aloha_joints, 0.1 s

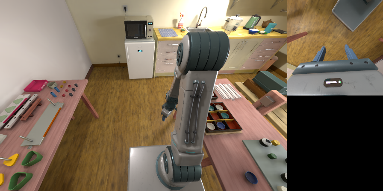R joints 1 23 -8 140 10 18 -62, 376 -44 902, 0 0 -100, -69 72 0, 64. Torso joints 560. Base. Camera 0 146 1570, 66 -4 -75, -5 -100 0
[0.012, 0.395, -0.139, 2.448, 0.175, 0.309, -1.075, 0.58, 0.560, 0.000, 0.000, 0.000]

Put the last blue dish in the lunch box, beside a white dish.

[0.012, 0.396, -0.139, 2.447, 0.175, 0.311, -1.074, 0.58, 0.560, 0.000, 0.000, 0.001]
